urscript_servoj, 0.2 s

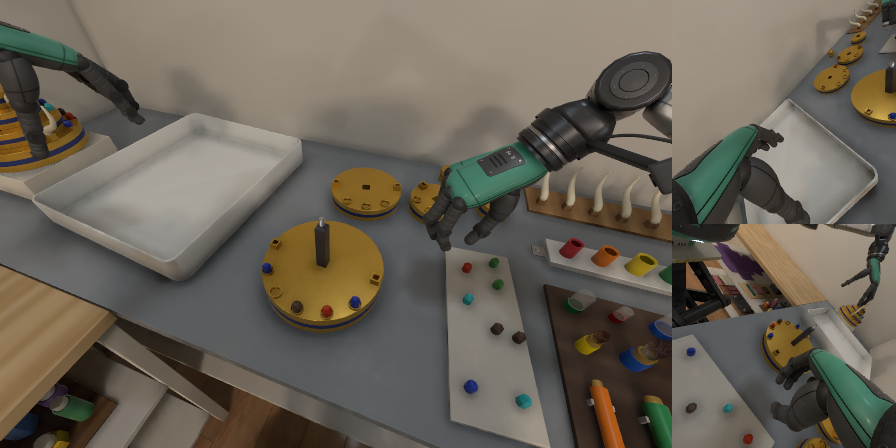R joints 89 71 -66 113 117 -76 -52, 450 -195 112, 0 0 -100, -2 100 0, 24, tips 15 27 124, 24 66 125, 6 66 125, -10 40 66, -22 39 60. L joints 124 71 -90 96 106 -72 -12, 563 303 223, 0 0 -100, -79 61 0, 96, tips 15 12 123, 21 -106 124, 4 -106 125, -13 -107 122, -28 -104 102. Torso joints 146. Base. Head -3 31. Camera 201 -5 404, 70 -4 -72, -5 -100 1
servoj([1.5500, 1.2374, -1.1539, 1.9699, 2.0421, -1.3267, -0.8989]) # right
rq_move(191) # right
set_thumb([0.015, 0.027, 0.124]) # right
set_index([0.024, 0.066, 0.125]) # right
set_middle([0.006, 0.066, 0.125]) # right
set_ring([-0.010, 0.040, 0.066]) # right
set_little([-0.022, 0.039, 0.060]) # right
servoj([2.1685, 1.2472, -1.5632, 1.6753, 1.8484, -1.2516, -0.2033]) # left
rq_move(0) # left
set_thumb([0.015, 0.012, 0.123]) # left
set_index([0.021, -0.106, 0.124]) # left
set_middle([0.004, -0.106, 0.125]) # left
set_ring([-0.013, -0.107, 0.122]) # left
set_little([-0.028, -0.104, 0.102]) # left
set_torso([0.146])
set_base([0.000, 0.000, 0.0000])
set_head([-0.0521, 0.5403])

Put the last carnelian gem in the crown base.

servoj([1.4951, 1.2919, -1.1537, 1.8989, 2.0519, -1.3268, -1.0055]) # right
set_index([0.024, 0.066, 0.126]) # right
set_middle([0.006, 0.066, 0.126]) # right
set_little([-0.021, 0.039, 0.059]) # right
set_base([0.000, 0.000, -0.0002])
